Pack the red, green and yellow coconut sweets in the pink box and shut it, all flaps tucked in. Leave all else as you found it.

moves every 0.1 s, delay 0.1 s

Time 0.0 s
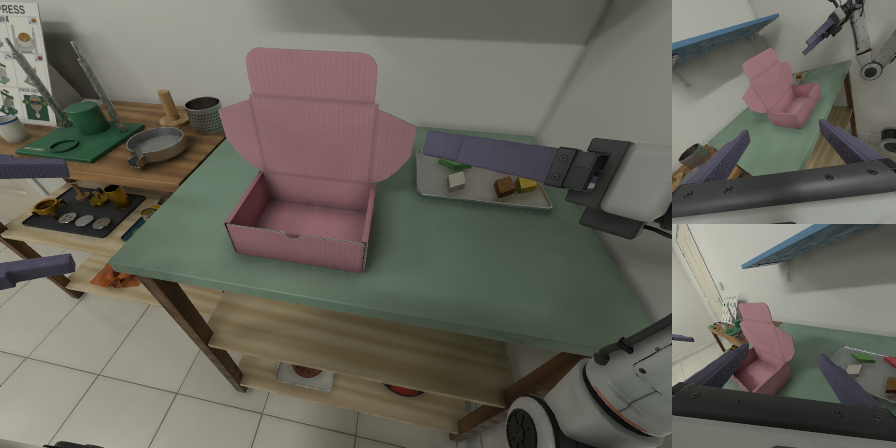C545 R539542327443526578581536547128e563597262 L423554311579533551544528415128e380582221 E511545

hold
B496500500
B487500500
B474500500
B461500500
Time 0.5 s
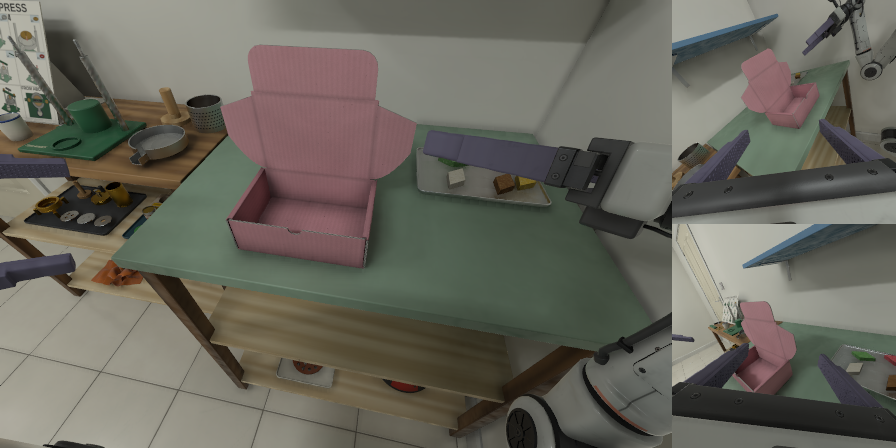C545 R539543327443527578581536547128e563597263 L423554311579533551544528415128e380582222 E511545

B451500499
B444500499
B439500500
B438500500
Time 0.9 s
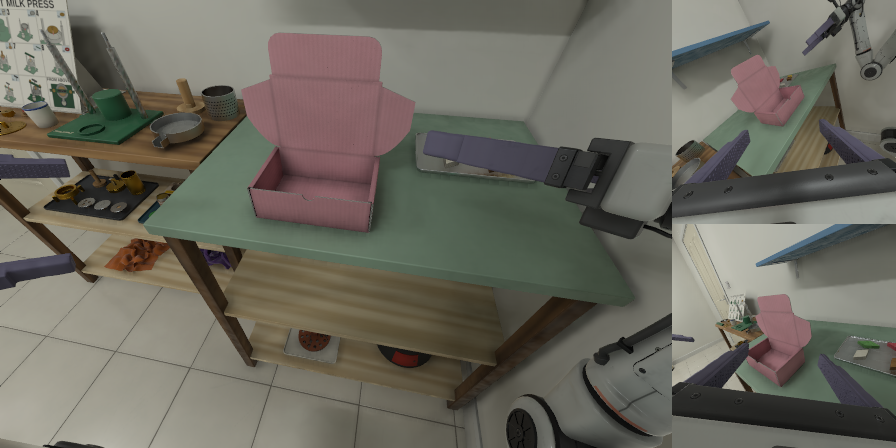C545 R539543327443526578581536547128e563597265 L423554311579533551544528415128e381582224 E511545

B439500499
B444500499
B451500500
B461500500
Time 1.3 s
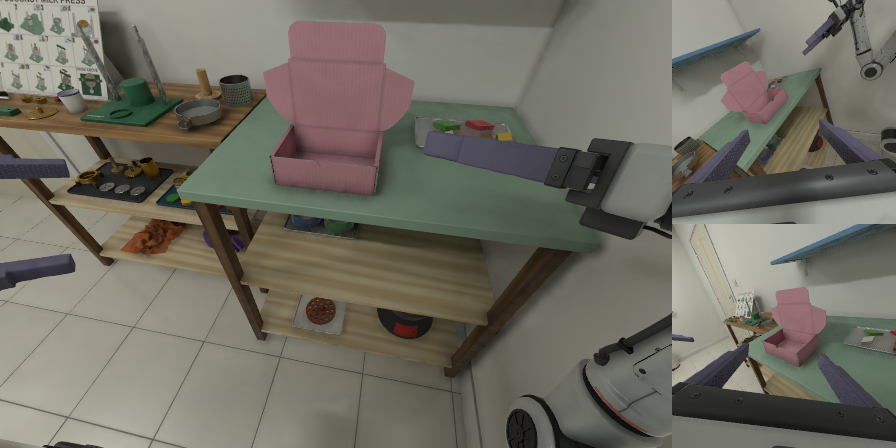C545 R539542327443526578581536547128e563597265 L423554311579533552544528415128e381582224 E511545

B472500500
B485500500
B496500503
B501500512
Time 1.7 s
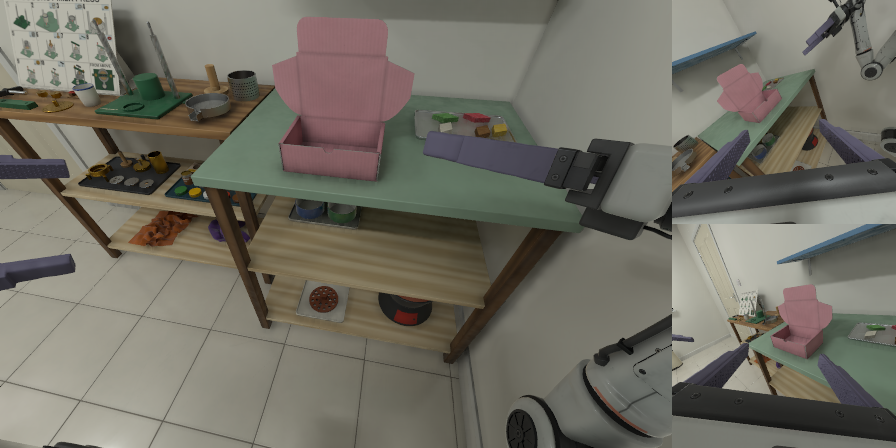C545 R539542327443526578581536547128e563597262 L423554311579533552544528415128e380582222 E511545

B501500527
L499500499 B500500542
R499500500 B499500554
B499500562
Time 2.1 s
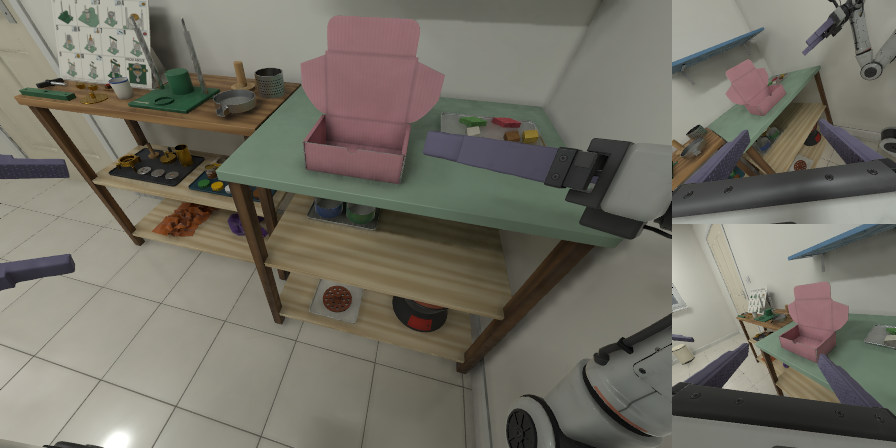C545 R539542327443526578581536547128e564597261 L423554311579533551544528415128e380582224 E511545

R499500500 L499500499 B499500568
B500500571
B500500569
B500500564
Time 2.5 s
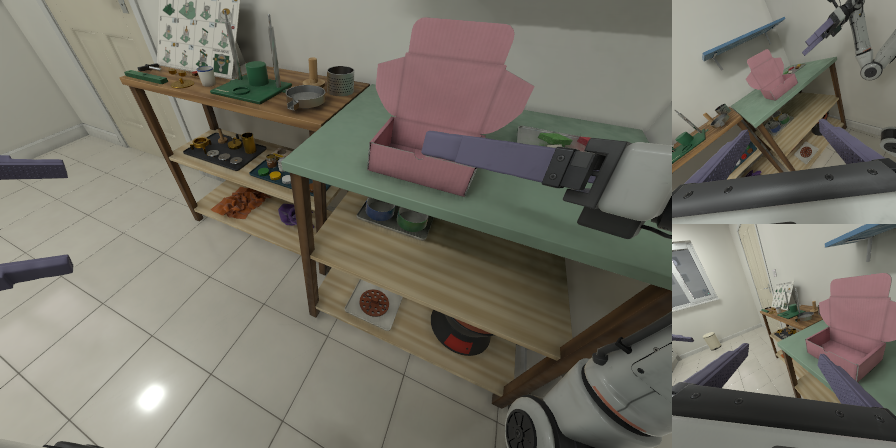C545 R539543327443526578581536547128e564597260 L423554311579533552544528415128e381582224 E511545

B500500556
B500500545
L501500501 B500500532
B500500517
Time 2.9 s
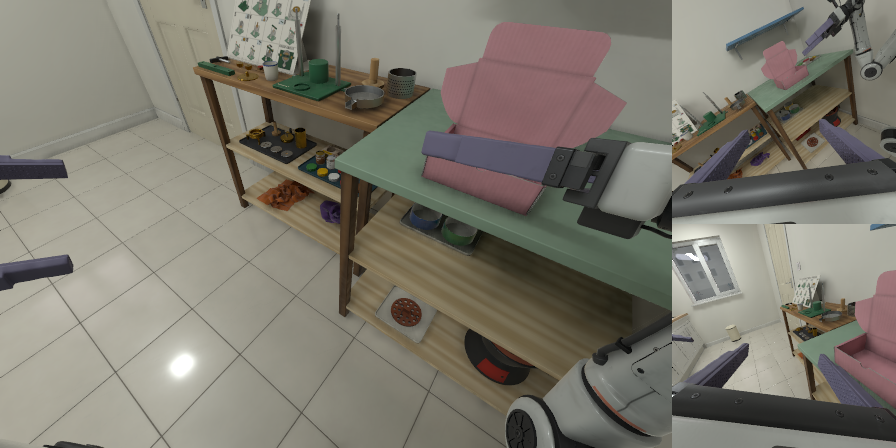C545 R539543327443526578581536547128e563597261 L423554311579533552544528415128e381582222 E511545

R502500499 L502500501 B503500505
B513500499
B527500498
B541500499
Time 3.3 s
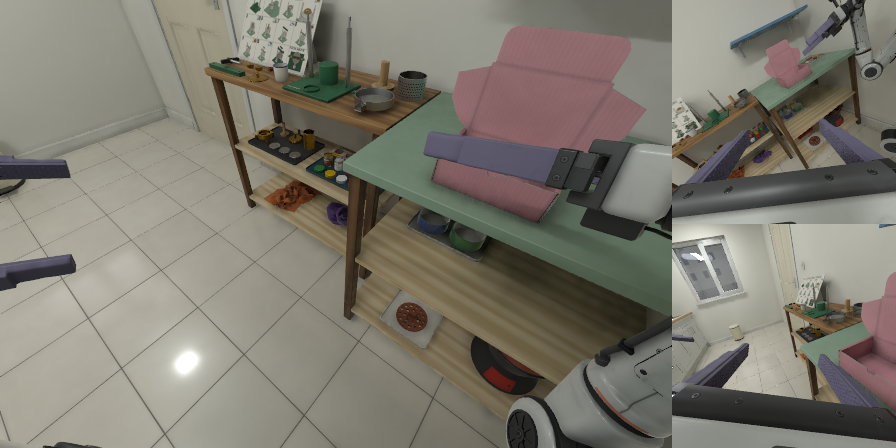C545 R539542327443526578581536547128e562597261 L423554311579533552544528415128e380582220 E511545

R500501502 B551500500
B557500500
B560500500
B559500500
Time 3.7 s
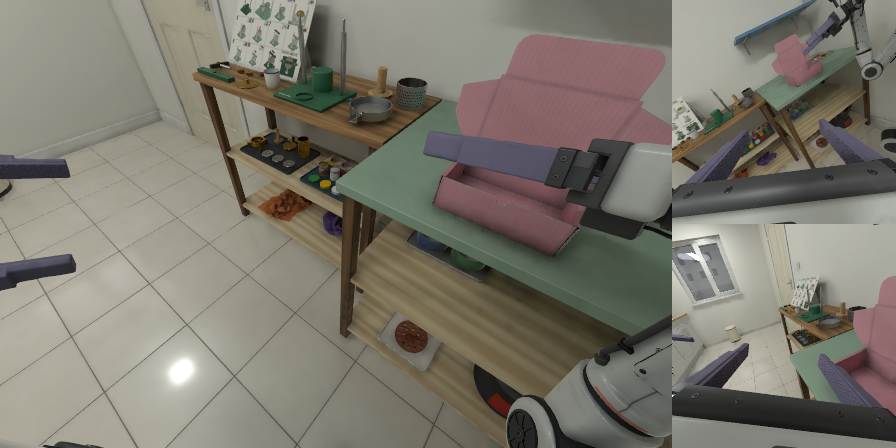C545 R539543327443526578581536547128e562597259 L423554311579533551544528415128e380582218 E511545

B553500500
B544500500
B533500500
B520500500
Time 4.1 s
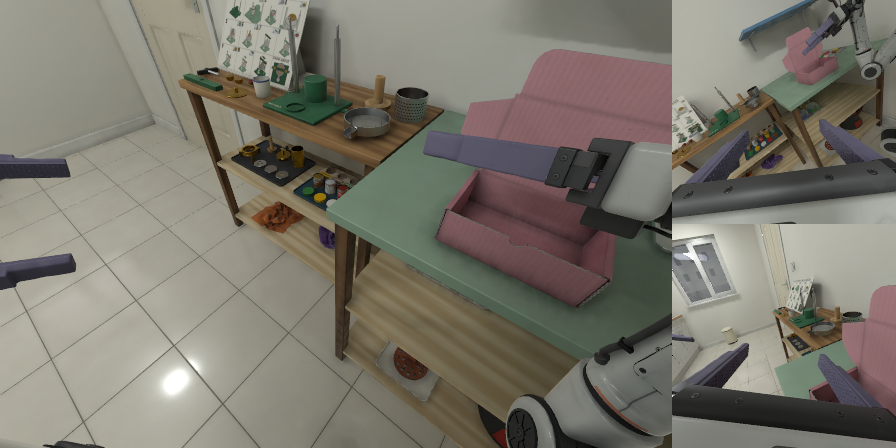C545 R539543327443527578581536547128e562597260 L423554311579533551544528415128e380582219 E511545

hold
hold
B500500500
E488493
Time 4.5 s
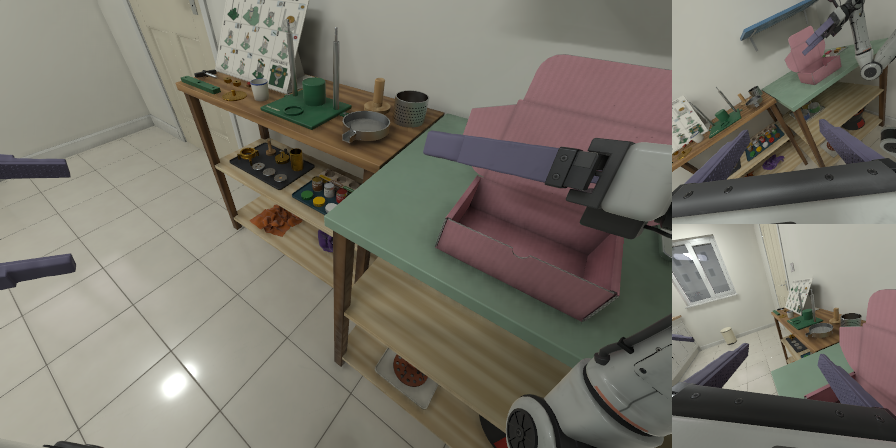C545 R539542327443526578581536547128e563597262 L423554311579533551544528415128e380582221 E511545

E462477
E431458
E409445
E407444
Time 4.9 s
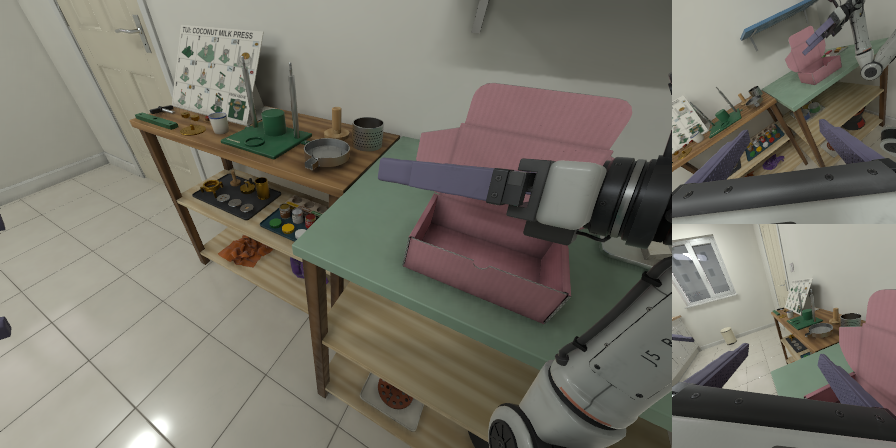C539 R521545331430526566571536561128e556600271 L410557294569533565558528424128e384584198 E501539

E427456
hold
hold
hold
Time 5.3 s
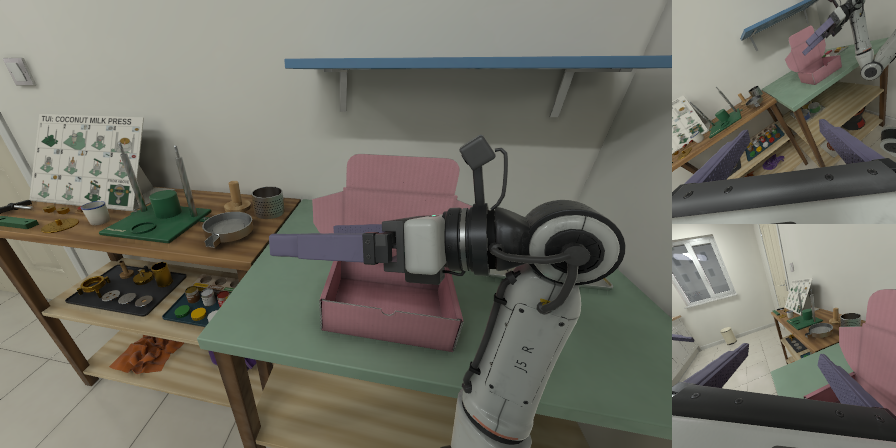C528 R491549331414526543550536579128e541603284 L395560263547533582578528444128e398588164 E484528

hold
hold
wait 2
R513505500500501498500e521504503
R528511501500502497500e543507504
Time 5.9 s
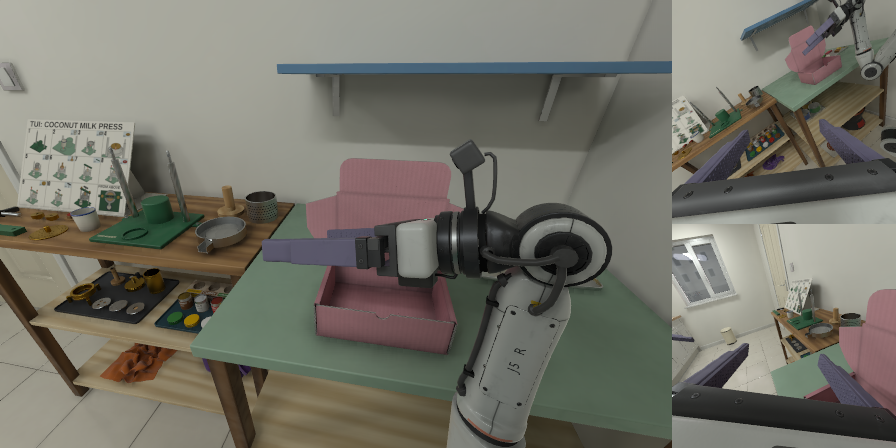C528 R490549330413527542549536579128e541604285 L394561262546533583579528445128e399588163 E483528

R540516501499502496500e560508500
R547518501499502495500e570506494
R551519502499503494500e574502487
R552518502498503494500e572497479
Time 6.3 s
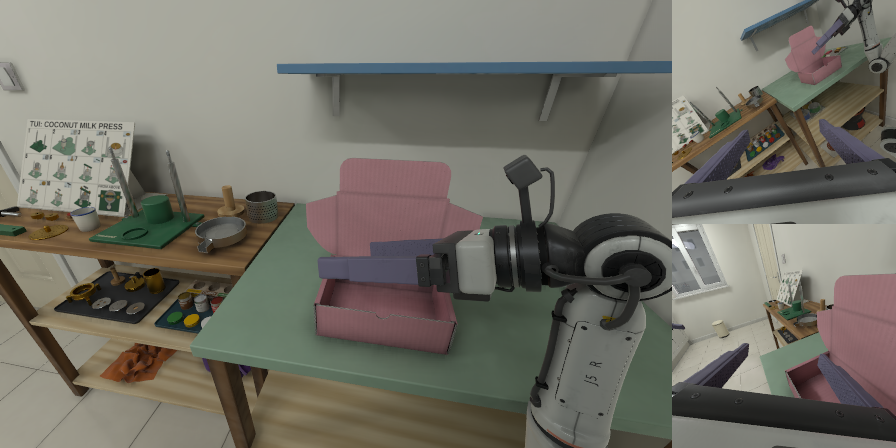C528 R508556331417533545555533577128e565606284 L394560262546533583579528445128e399588163 E483528

R552517502498503493500e562493476
R552517503498503493500e553491474
R552515505497503493500e542491477
R553513506497503493500e539487478
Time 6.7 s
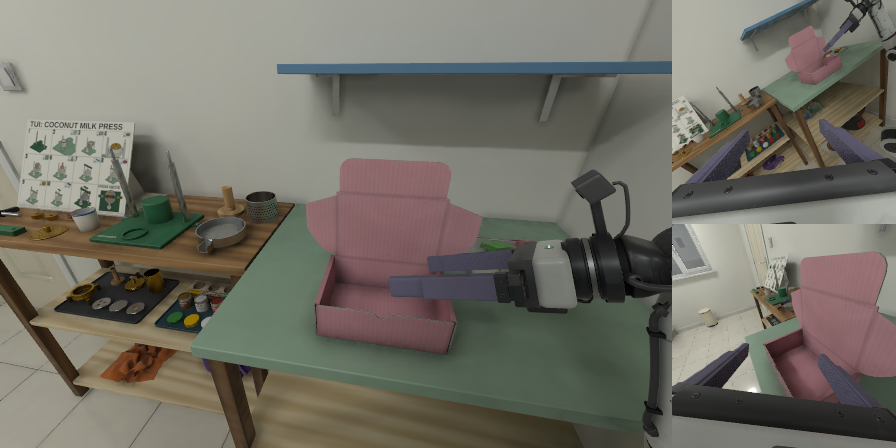C528 R532564332423542547561529573128e593604274 L394561262546533583579528445128e399588163 E483528

R553511507497503493500e535485482
R553509508496503492500e535480484
R553507511495503492500e537472485
R553504514495503492482e534469490
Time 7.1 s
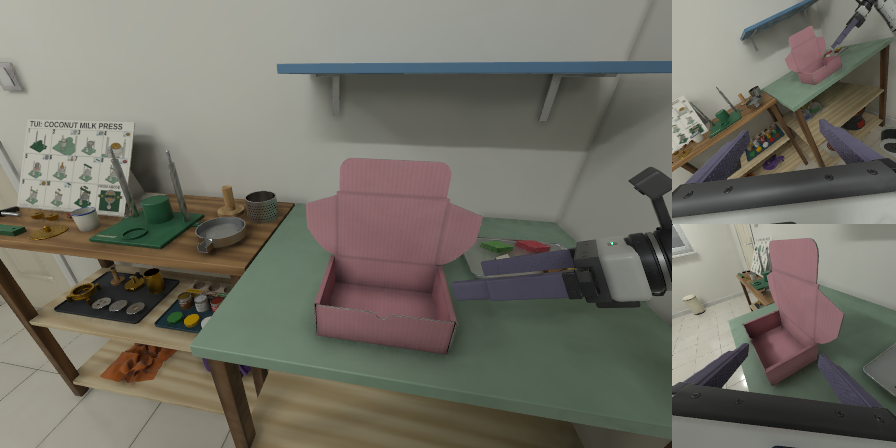C528 R555568336430553548567526569128e609598266 L394561262546533583579528445128e399588163 E483528

R551503520496503491500e526471499
R548504525497502491462
R543505532498502491500
R538506539500502491460
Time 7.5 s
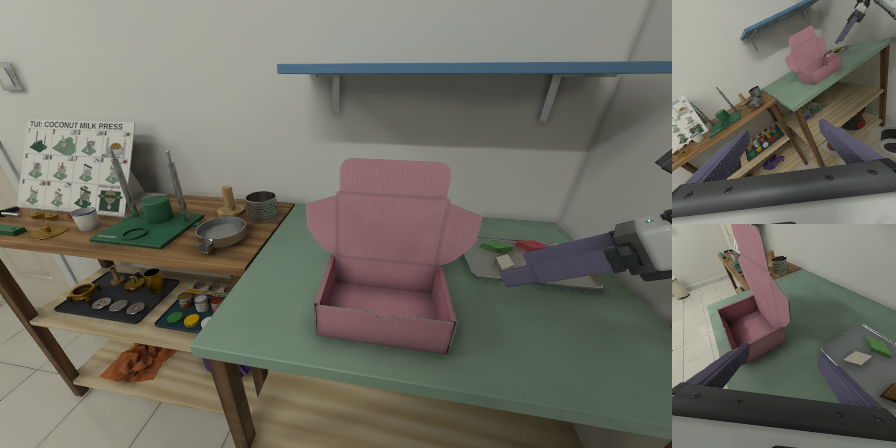C528 R577569345438564546572521566114e621585264 L394561262546533583579528445128e399588163 E483528

R531507544502502491471
R526507547502501492477
R501501501500501500500
R502501502
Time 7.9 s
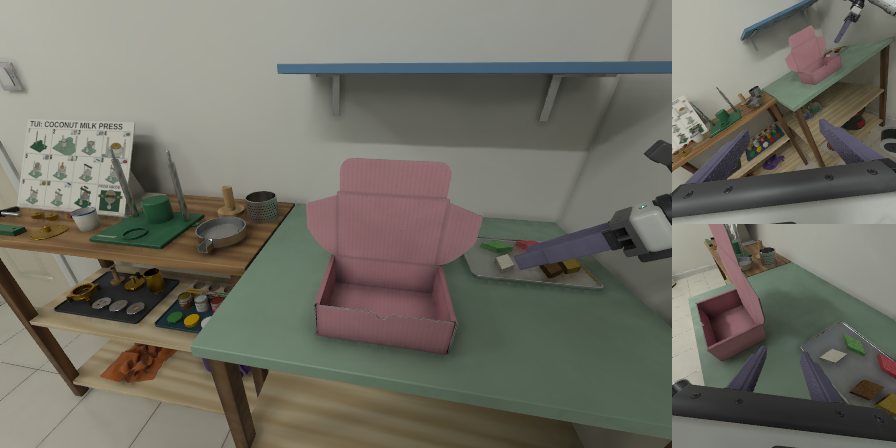C528 R584570353443567547574517565062e624577267 L394561262546533583579528445128e399588163 E483528

R501500501500500500500
hold
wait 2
Re492508507
Re486514514
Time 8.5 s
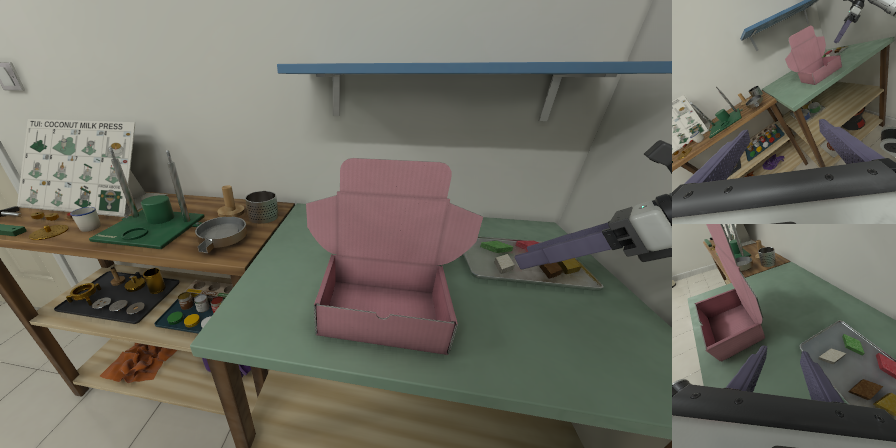C528 R585571354443567547574517565062e624577267 L394561262546533583579528445128e399588163 E483528

Re483515516
Re483513516
Re486509513
hold
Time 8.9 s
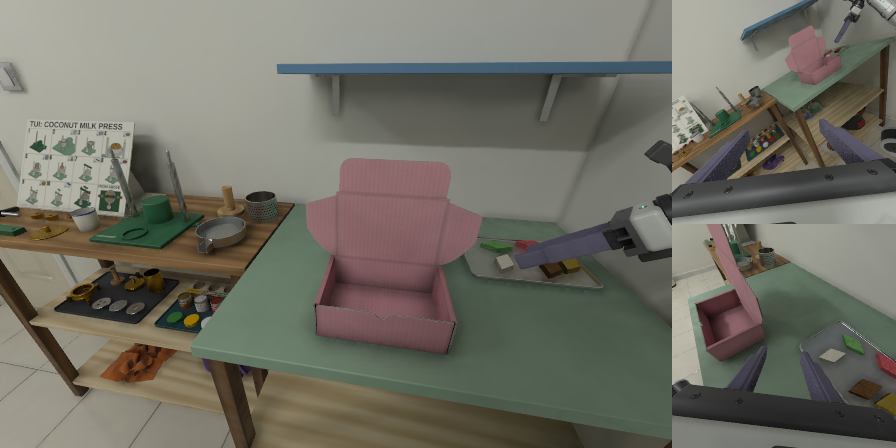C528 R585571353443567547574517565062e617583274 L394561262546533583579528445128e399588163 E483528

hold
R500501513501503499500e507493496
R500502528502507498500e515484493
R504503540503509496500e516477498
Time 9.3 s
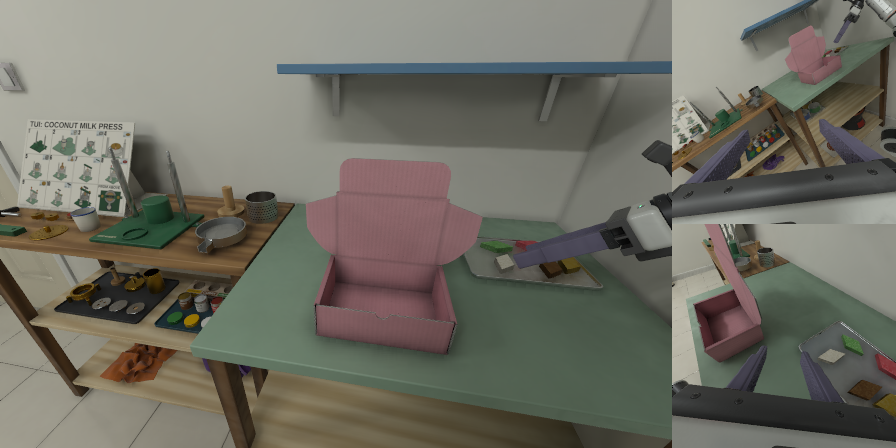C528 R584571356444567548575516564062e617583275 L394561262546533583579528445128e399588163 E483528

R508503547503509495500
R515504549502506494500
R523505546501503493500
R531506542500501493500e493478525
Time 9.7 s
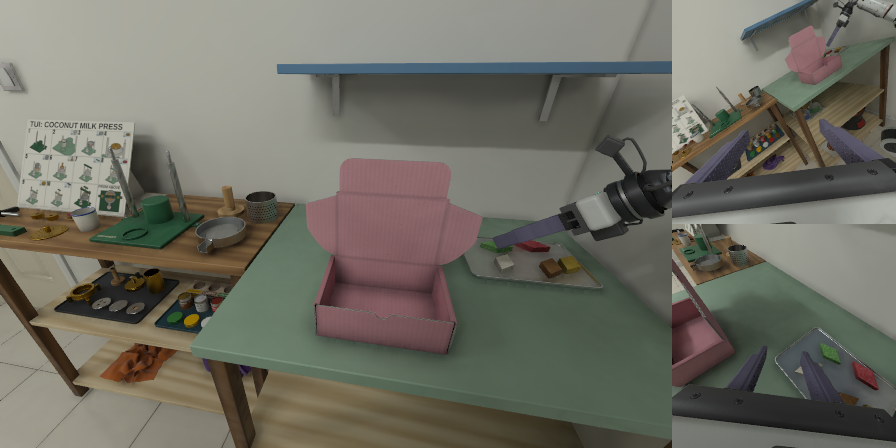C528 R588573375455570556582509556062e622572278 L394561262546533583579528445128e399588163 E483528

R534509538500499494500e487482529
R533514532499496494500e484483528
R531518525499495494500e485483525
R520519517499496496500e488489517
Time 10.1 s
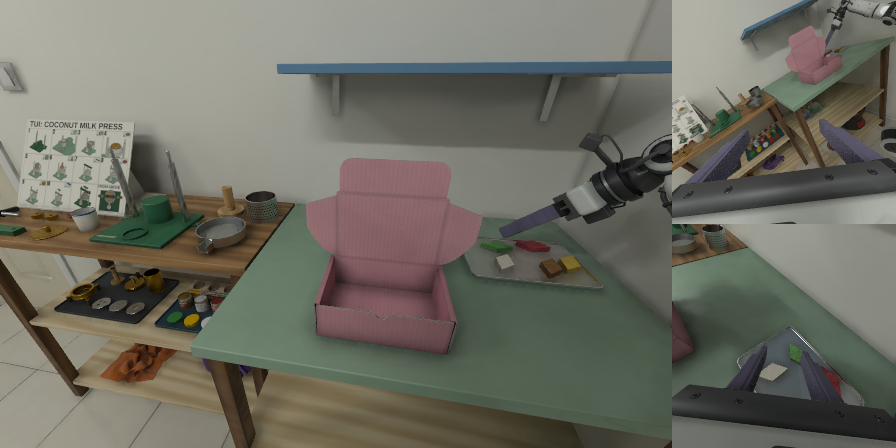C528 R601577391460575553581503558062e617563290 L394561262546533583579528445128e399588163 E483528

R509517510e492498509
R503510505
hold
R500500501
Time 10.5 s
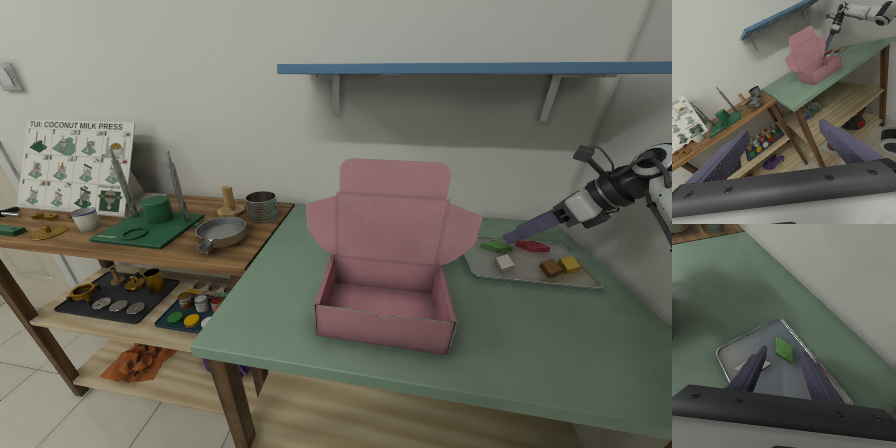C528 R607584396460577551579501561062e613560295 L394561262546533583579528445128e399588163 E483528

hold
R499501501500500500494
R496507505500499500500
R492513509
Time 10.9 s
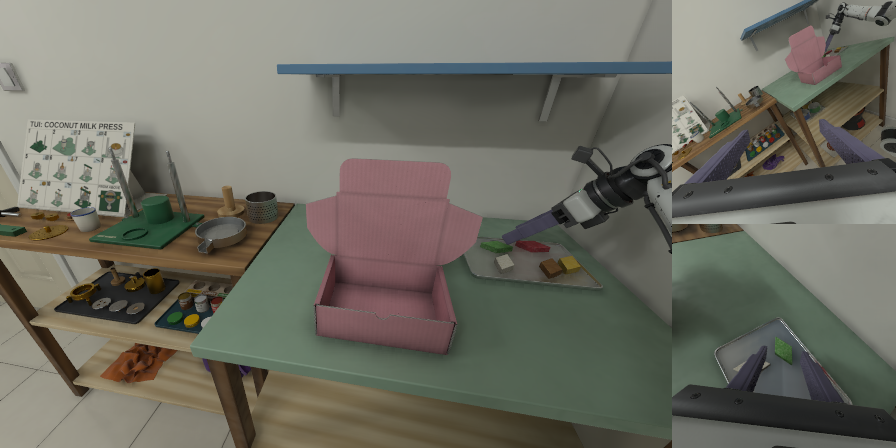C528 R607584396461576551579500561062e613561295 L394561262546533583579528445128e399588163 E483528

R491516510500499500500
R492516510
R492515510
R493512509
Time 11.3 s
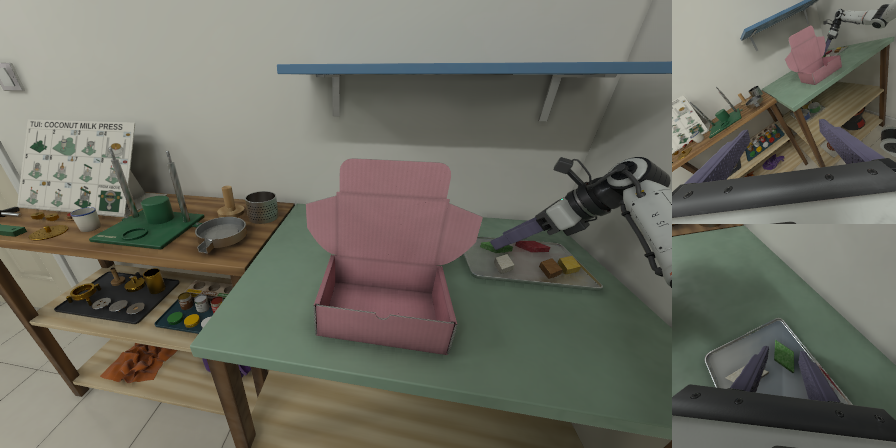C528 R603591401460577550578500562056e609562298 L394561262546533583579528445128e399588163 E483528

R496507505
hold
hold
R500500500500500500480
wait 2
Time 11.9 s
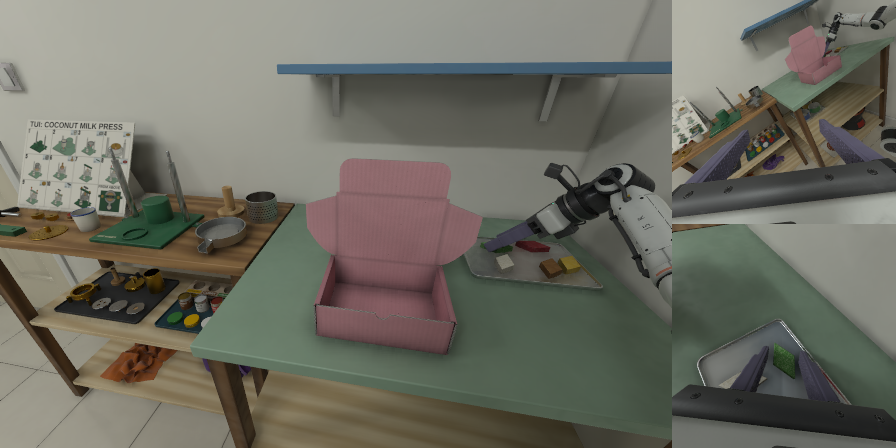C528 R601594403460577550579500562056e607562299 L394561262546533583579528445128e399588163 E483528

hold
hold
hold
R500498500
R500488500
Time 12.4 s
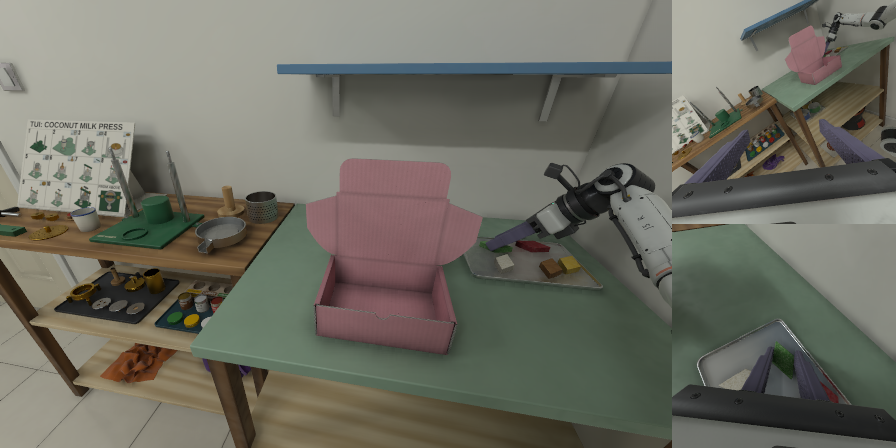C528 R601594403460577550579500562038e607562299 L394561262546533583579528445128e399588163 E483528

R500476500
R499462497499501499500
R496453493498502499500
R491454483496506497500
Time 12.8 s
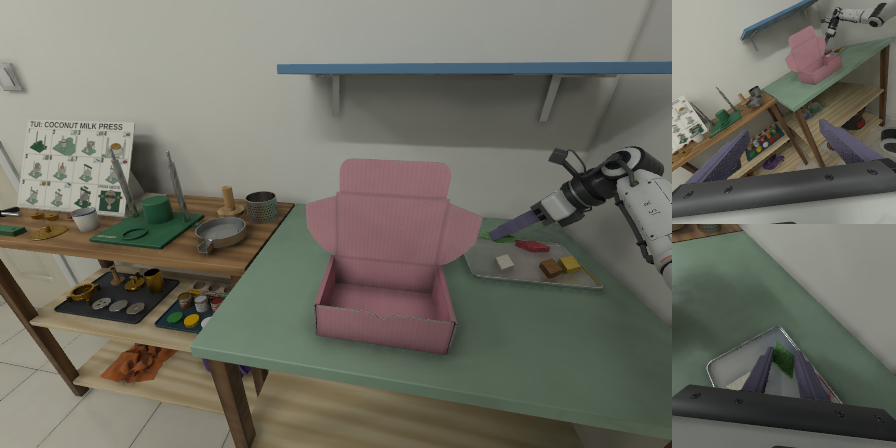C528 R601584402461577550579500562038e607558301 L394561262546533583579528445128e399588163 E483528

R485460473493509496500
R481471463491509494500e505501496
R479479457490509492500e507498495
R477486453488508492500e511490492
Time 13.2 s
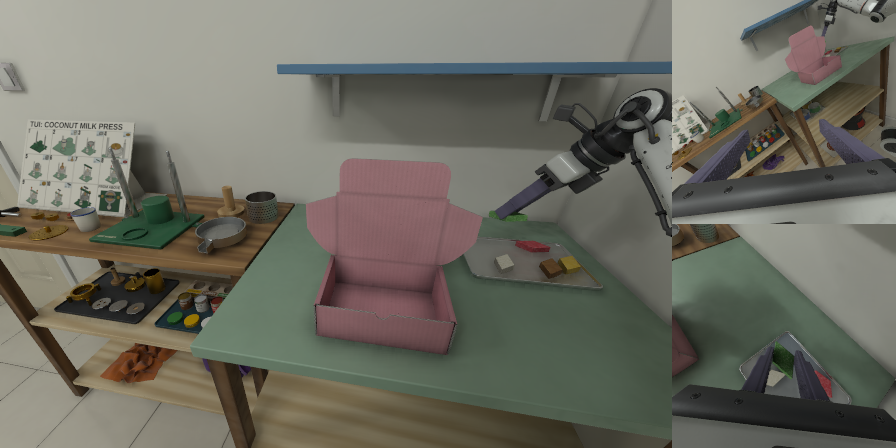C528 R595566391471584547585500552038e610554299 L394561262546533583579528445128e399588163 E483528

R476489450487506492500e511482493
R475492450487505493500e510480493
R472493451488505495500e508478495
R468493454490504497500e508478494
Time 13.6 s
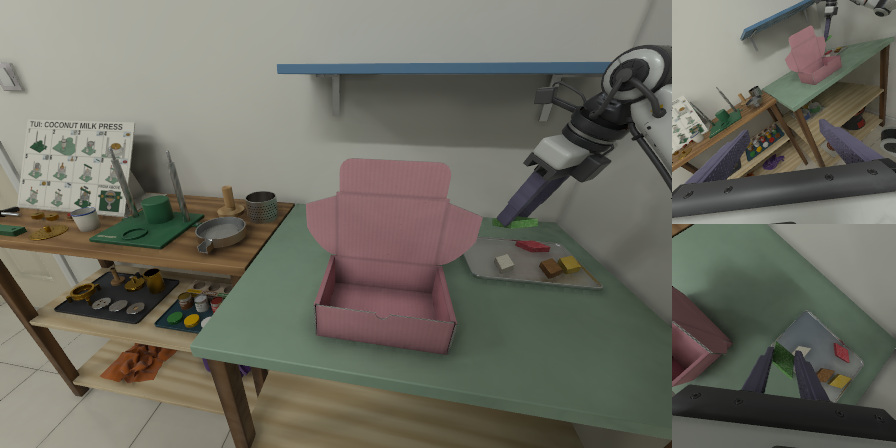C528 R585561370488593534590496543038e615548296 L394561262546533583579528445128e399588163 E483528

R464494457492503498500e506477494 Le500499500
R461496459495503499500e503480496
R458497463497502500500e498485501
R454497469499502502500e495485504
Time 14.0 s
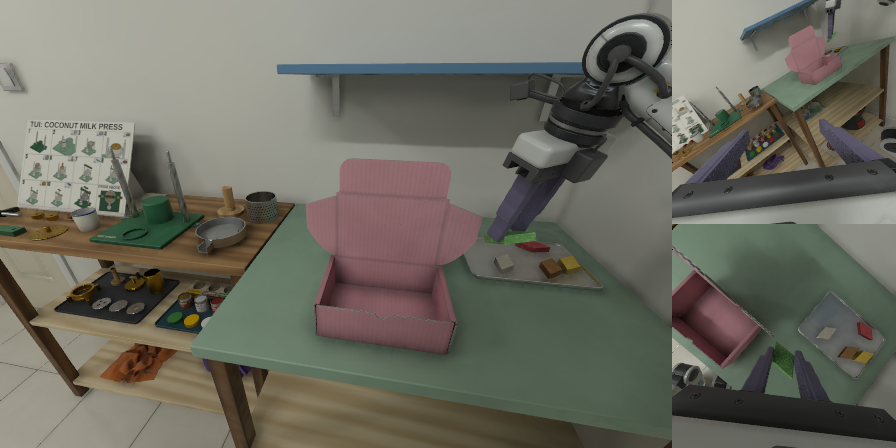C528 R570558351494597525593496537038e617539293 L394561262546533583579528445128e399588163 E483528

R451498475502502503500e493483505
R447500483505503503500e489481508
R445502492507504504500e482485514
R444504503510506505500e475491520
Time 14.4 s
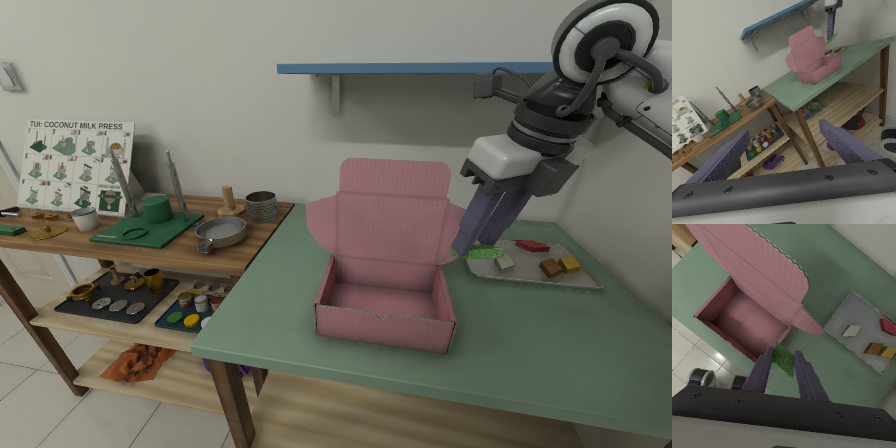C528 R550557340493595529594497533038e614531296 L394561262546533583579528445128e399588163 E483528

R446507513512507505500e472496522
R448510520514507505500
R451513523514507505500
R456520523513507505500
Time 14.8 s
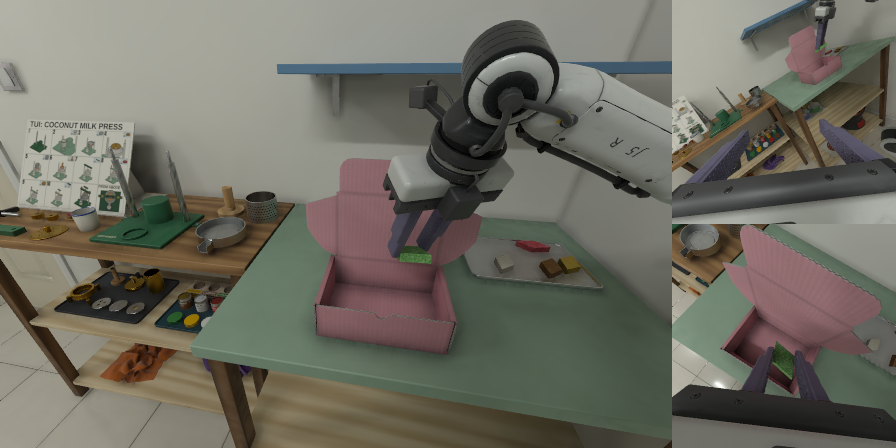C528 R526560345492588546597497522038e601529305 L394561262546533583579528445128e399588163 E483528

R463527520512506504500
R477528512508504503500
R490524505
R497514502502500501500
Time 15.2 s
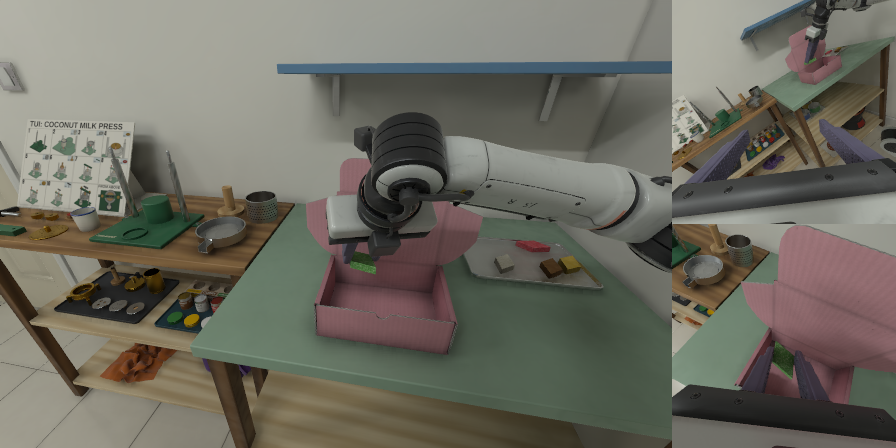C528 R511570353492579561599500513038e590533312 L395561262546533583579528445128e399588162 E483528

hold
hold
hold
R500513500
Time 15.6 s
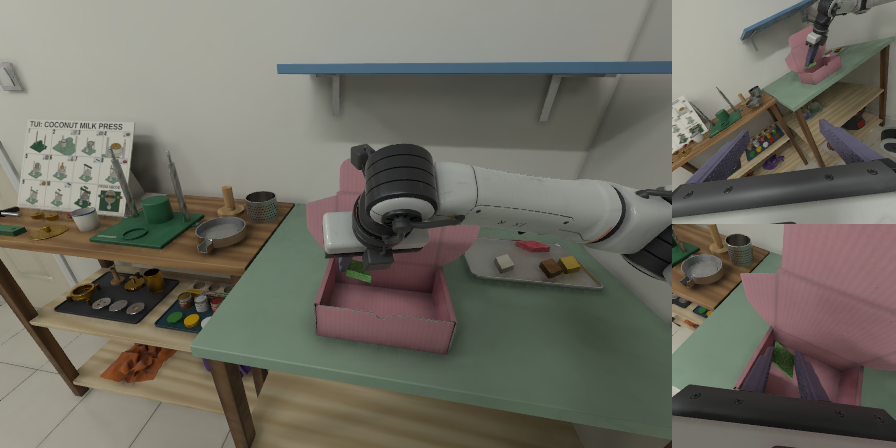C528 R510574353492578562599500513038e589535312 L394561262546533583579528445128e399588163 E483528

R500526500
R501536500
R501537500e503513499
R500530500
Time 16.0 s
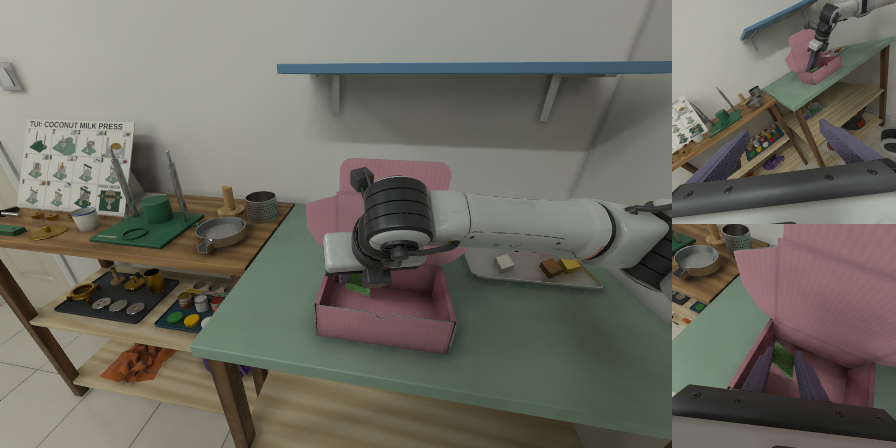C528 R510584353492578562599500513038e590540312 L394561262546533583579528445128e399588163 E483528

R500520500500500500510
R500510500
R500503500
R500500500
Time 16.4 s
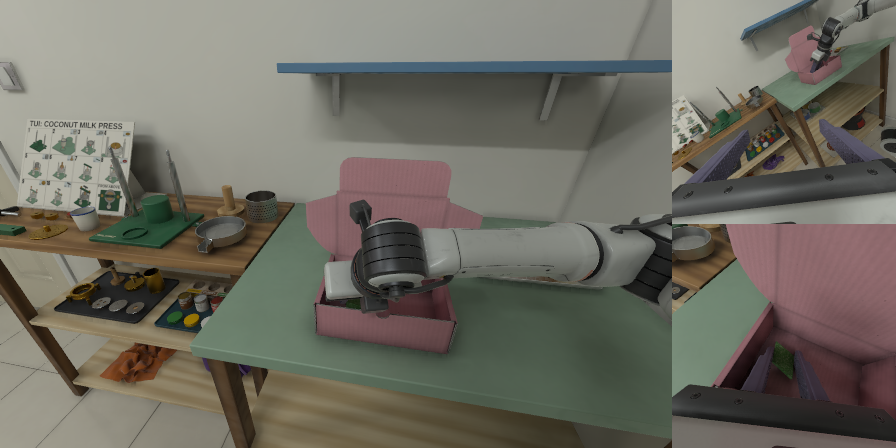C528 R510593353492578562599500513038e591543312 L394560262546533583579528445128e399588163 E483528

hold
hold
R500488500
R501476500
R506465499499502499500
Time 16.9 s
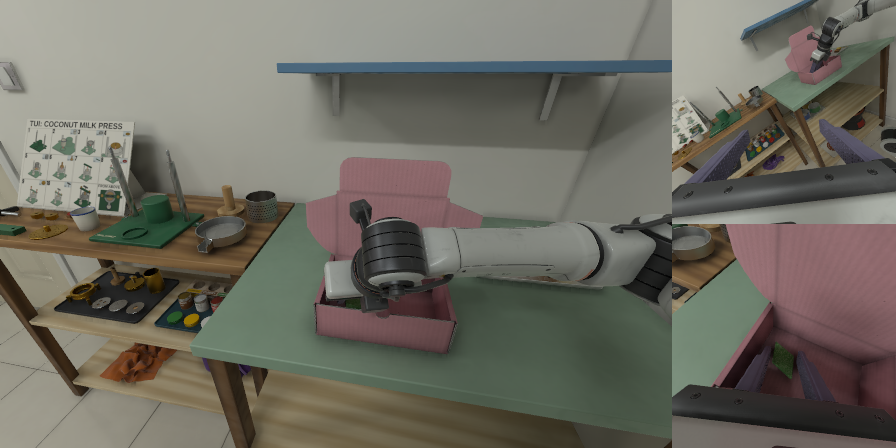C528 R510591353492578562599500513048e591542312 L394560262546533583579528445128e399588163 E483528

R514461497498505499500
R529469492497510500500
R545482488495514500500
R553491487494516499500
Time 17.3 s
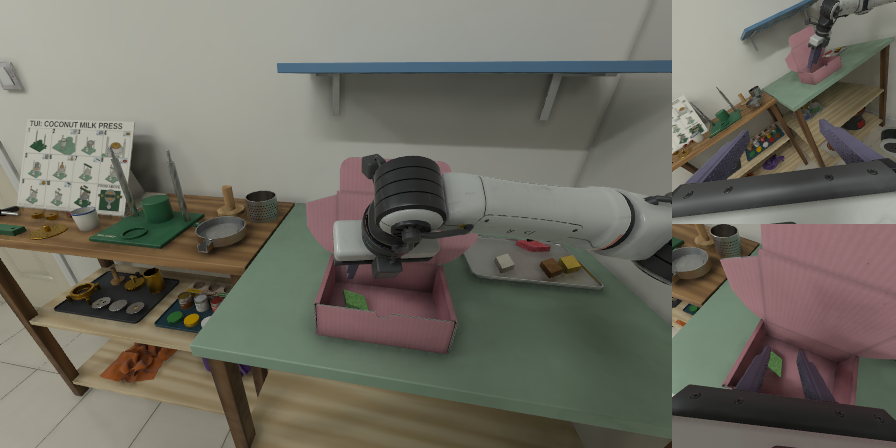C528 R517576352497580561600500505048e593536311 L395560262546533583579528445128e399588163 E483528

R555495488494518499505e526495484
R555496490495518499500e529491480
R555495493495518499512e527491479
R555495497496518498500e524495480
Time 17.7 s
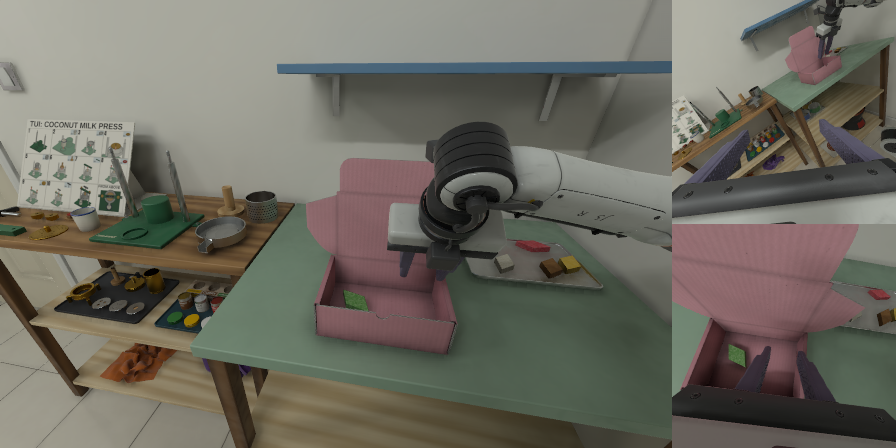C528 R540573346512584553598499480048e605533303 L394560262546533583579528445128e399588163 E483528

R556494500496518498500
R555494504497519498500
R553493509498519498500
R550494515499518498500
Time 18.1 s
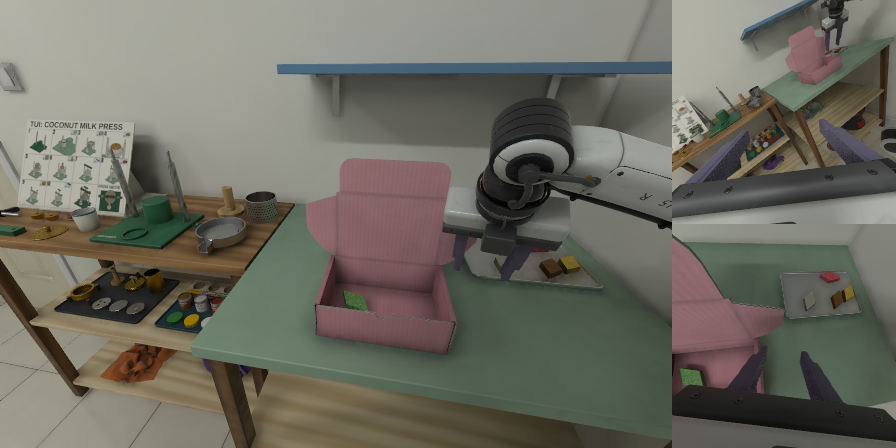C528 R565571346526587543589496454060e615533294 L394561262546533583579528445128e399588163 E483528

R548494521500518499500
R545495528501518499500
R541495534503517498500
R537497538505517498500
